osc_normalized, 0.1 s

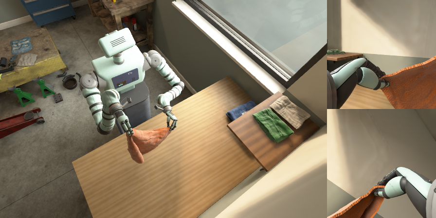R 545 -145 579, 76 4 -65, 65 -8 76, 0, tips 12 30 106, 19 40 105, 4 41 106. L 527 100 292, 63 -56 -53, -77 -55 -33, 0, tips 13 -30 106, 19 -42 106, 4 -42 106. Base. Camera 864 -174 1342, -41 26 -88, 49 87 3

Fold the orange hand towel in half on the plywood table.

[-0.004, -0.009, -0.056, 0.027, 0.030, 0.030, 1.00, 0.000, 0.000, 0.000, 0.000, 0.000, 0.000, 0.000, 0.000, 0.000, -0.002, 0.074, 0.018, 0.078, 0.020, -0.019, 1.00, 0.000, 0.000, 0.000, 0.000, 0.000, 0.000, 0.000, 0.000, 0.000, 0.000, 0.000, 0.000]
